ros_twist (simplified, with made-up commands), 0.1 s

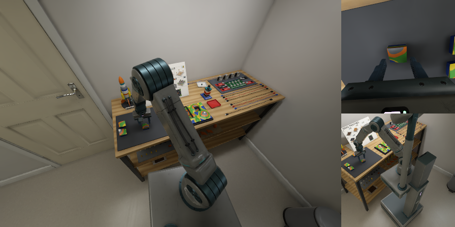R 513 223 56, 0 0 -100, -7 100 0, 55. Base. Camera 0 135 715, 64 -13 -75, -19 -98 0

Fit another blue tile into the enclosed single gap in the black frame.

twist: {linear: {x: -0.001, y: -0.004, z: -0.025}, angular: {x: 0.00, y: 0.00, z: 0.00}}
gripper: {position: 0.055}
cmd_vel: {linear: {x: 0.000, y: 0.000}, angular: {z: 0.00}}
